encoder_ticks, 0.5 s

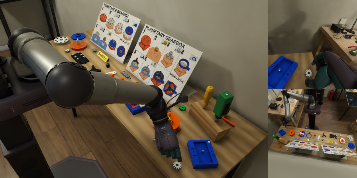R joints 87 82 55 100 49 -72 -21, 379 -450 81, 33 -20 -92, -52 -85 0, 30, tips 14 16 125, 15 78 126, 6 44 75, -10 41 66, -21 39 59. Torso joints 856. Base. Camera -17 -722 762, 44 62 -64, 82 -58 0
3039,2978,2672,3181,2610,1227,1810,30,14,16,125,15,78,126,6,44,75,-10,41,66,-21,39,59,856,0,0,2048

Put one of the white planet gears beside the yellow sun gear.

3018,3042,2646,3126,2572,1196,1921,30,15,16,125,15,78,126,6,44,74,-10,41,66,-21,39,59,856,0,0,2048
